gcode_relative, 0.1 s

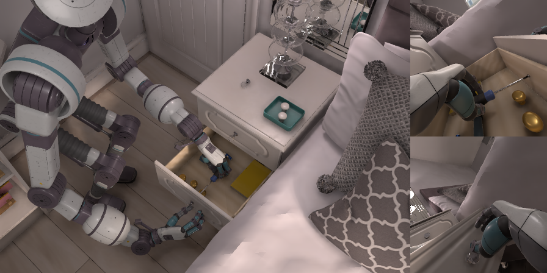R 530 -191 383, 46 89 0, 82 -43 38, 38, tips 27 33 152, 34 91 155, 9 91 154. L 589 23 374, 23 -11 -97, -88 39 -26, 25, tips 21 -34 153, 33 -77 154, 9 -80 154. Base. Camera 793 -895 2018, -15 55 -82, 97 23 -3

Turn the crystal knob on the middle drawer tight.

T1 G91 G1 X-0.1 Y0.3 Z-4.6 A0.0 B0.0 C0.0 S41.6
T1 M100 (thumb) -1.5 -2.2 -0.5
T2 G91 G1 X0.0 Y0.0 Z0.0 A0.0 B0.0 C0.0 S10.1
